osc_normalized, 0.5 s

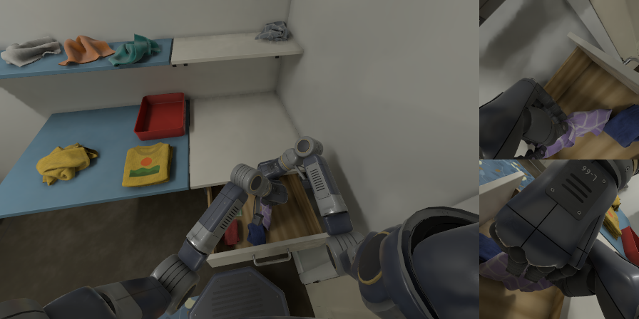R 444 -179 779, 9 3 -100, 1 100 3, 0, tips 19 44 123, 20 59 124, 8 53 126, -13 50 121, -27 52 109. L 367 -182 780, 18 6 -98, 13 99 8, 0, tips 13 -33 124, 17 -47 124, 4 -46 126, -12 -47 122, -27 -49 109. Base. Head -10 52. Camera 106 -23 1410, 61 -10 -79, -17 -98 -1

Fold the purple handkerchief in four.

[-0.009, -0.058, -0.103, -0.018, 0.006, -0.001, 1.00, 0.000, 0.000, 0.000, 0.000, 0.000, 0.000, 0.000, 0.000, 0.000, 0.000, 0.000, 0.000, 0.000, 0.000, 0.000, -0.011, -0.060, -0.089, -0.024, -0.006, 0.001, 1.00, 0.000, 0.000, 0.000, 0.000, 0.000, 0.000, 0.000, 0.000, 0.000, 0.000, 0.000, 0.000, 0.000, 0.000, 0.000, 0.000, 0.000, 0.000, 0.000, 0.000]
